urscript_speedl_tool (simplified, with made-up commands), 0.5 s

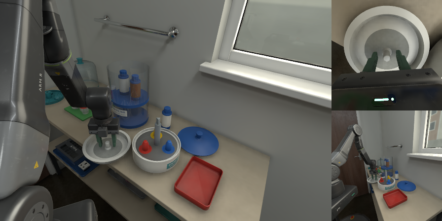R -209 530 514, 0 100 0, 100 0 10, 46. Base. Camera 1297, 4 55 83, 100 -8 0

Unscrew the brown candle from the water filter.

speedl(in_tool([0.000, 0.000, -0.226, 0.00, 0.00, 0.96]), a=5)
rq_move(140)
set_base([0.000, 0.000, 0.000])
